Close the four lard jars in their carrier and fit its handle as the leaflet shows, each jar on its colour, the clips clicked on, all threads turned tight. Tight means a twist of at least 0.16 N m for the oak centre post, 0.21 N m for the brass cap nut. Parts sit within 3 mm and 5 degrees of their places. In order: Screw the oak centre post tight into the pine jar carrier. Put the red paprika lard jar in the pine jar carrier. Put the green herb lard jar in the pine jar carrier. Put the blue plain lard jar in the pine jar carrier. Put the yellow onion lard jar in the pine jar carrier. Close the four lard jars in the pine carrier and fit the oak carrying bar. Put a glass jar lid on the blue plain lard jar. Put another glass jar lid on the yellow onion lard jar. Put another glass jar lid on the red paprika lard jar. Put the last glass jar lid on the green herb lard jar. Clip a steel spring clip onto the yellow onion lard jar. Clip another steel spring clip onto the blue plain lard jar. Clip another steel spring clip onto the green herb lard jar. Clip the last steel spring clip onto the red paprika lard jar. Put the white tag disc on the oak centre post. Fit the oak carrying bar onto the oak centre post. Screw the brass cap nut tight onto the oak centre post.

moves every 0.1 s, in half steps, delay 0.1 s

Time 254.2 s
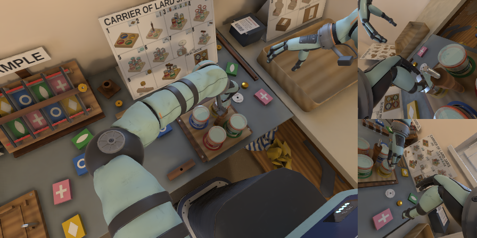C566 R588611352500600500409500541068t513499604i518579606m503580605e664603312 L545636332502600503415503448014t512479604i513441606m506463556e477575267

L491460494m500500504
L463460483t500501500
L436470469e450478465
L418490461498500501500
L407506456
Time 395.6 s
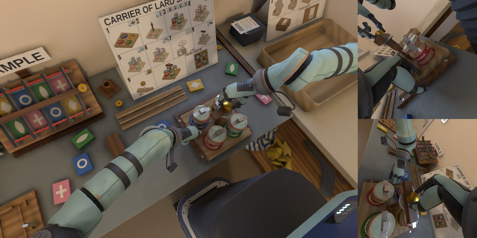C566 R542619316500600500402500519012t513522604i512556605m505536562e635585334 L518656301519598512417522448022t513485604i513436605m506464562e453591230

Rt505541477i509460475m500500497
R502494499t505539478i509461476 Li500504501
R502494499500504500500t505537480i508463478m500500497
R501494497500510500500t504533484i507466482
R501494497500514500500t503529487i506470486m500500497
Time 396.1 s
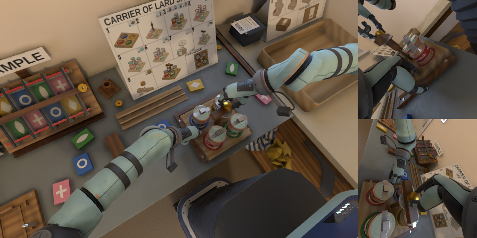C566 R542619317500600500402500521010t513524604i512556605m505537557e635585334 L518656301519597512417522448022t513485604i513437606m506464562e453591230

R502494499500520500500t503525490i505473489
R502494499500524500500t503522492i504476491m500500498
R501494497500524500500t503519493i504478492m500501498 Li501503499
R501494497499524498500t503518494i501480493
R501496497499524498500t505522492i500475490
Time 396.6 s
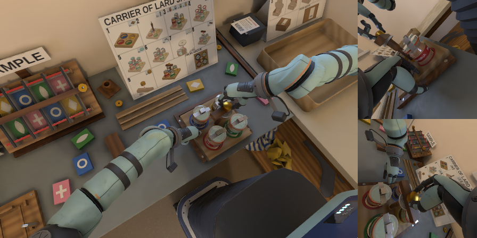C566 R542619317499600500408499539010t511523604i517556606m505537554e633585335 L518656301519597512417522449022t513485604i513437606m506464562e453591230

R501496497502524499500t507527489i503472487
R502494499502524499500i505473488
R502494499500524500500t505526490i505473489
R502494499500524500500
R501494497500522500500t506528488i504471487
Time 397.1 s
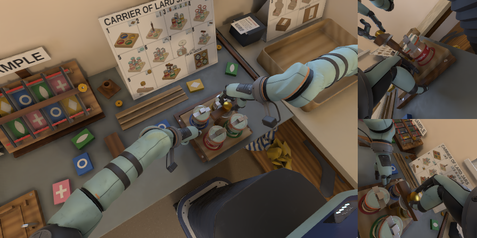C566 R542619317499600500419500559011t511523604i514556605m505538553e628585335 L518656301519598512417522448022t513485604i513436605m506464562e453591230

R501494497500518500500t506528489i504472488
R502494499499512498500t507526490i504473489
Ri503475489
Rt507524491i503476490
Rt507522492i503478491
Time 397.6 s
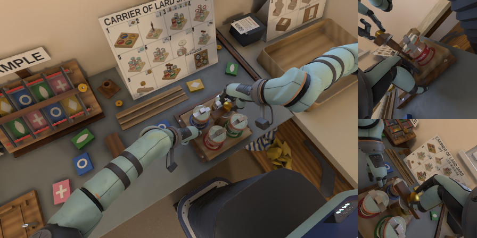C566 R542619317500600500428500570011t511523604i514555605m505538553e625584336 L518656301519598512417522448022t513485604i513436605m506464562e453591230

R501494497500500500500t506523492i500477491 Li500504501
Rt506529488i500471486
Rt506532486i502469485
R501494497t506529488i505472488
R502494499500502500500t506525491i504477491
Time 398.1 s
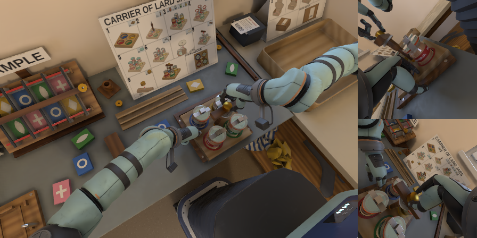C566 R542619317500600500428500570011t513522604i513555605m505538553e625584336 L518656301519597512417522449022t513485604i512436606m506464562e453591230

R502494499500510500500t506522492i504479492
R501494497500516500500t506520493i503480493e484502500
R501494497499516498500 L499510498i501503499
R501494497499512498500t506522493i502478492
R501494497500506500500t506521493i502479492 L501508497
